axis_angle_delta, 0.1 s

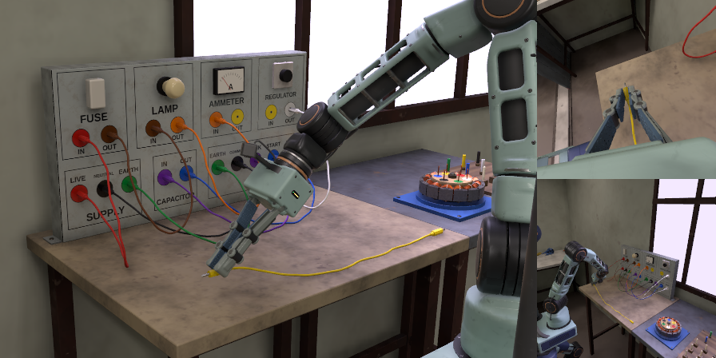R 416 220 66, 6 70 -71, 100 -9 0, 11. Base. Camera -421 831 504, 74 -62 -28, -64 -77 2

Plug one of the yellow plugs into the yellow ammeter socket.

position: 3.9 -2.2 2.7; rotation: 0.00 0.00 -1.00 6.5; gripper: 0.0
base: 0.0 0.0 0.0
